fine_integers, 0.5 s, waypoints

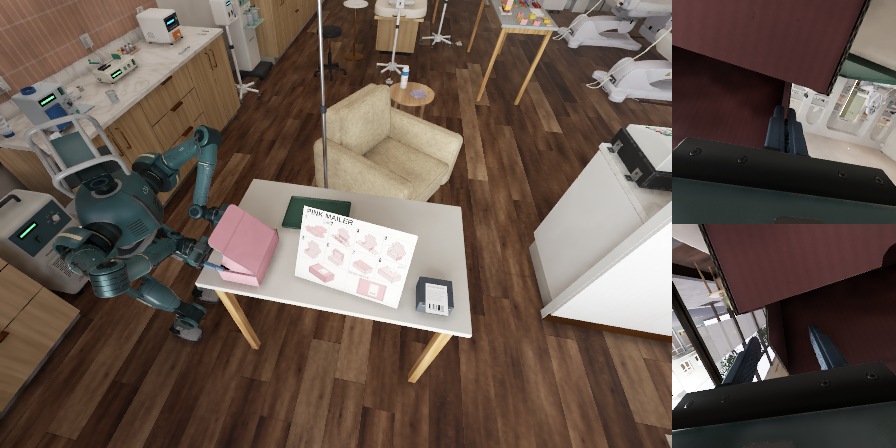R 494 -98 970, 98 -6 -21, 8 99 8, 63. L 498 100 969, 98 7 -16, -9 99 -8, 2. Base. Camera 1034 -628 1929, -14 63 -76, 98 21 0
49363,-9828,97046,1300,17790,124,6282,49782,9997,96882,-1385,17261,-76,223,0,0,0

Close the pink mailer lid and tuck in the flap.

46343,-13122,99308,-1855,20908,-1334,6282,49802,10019,96969,-1466,17252,-62,4,-4,2,3
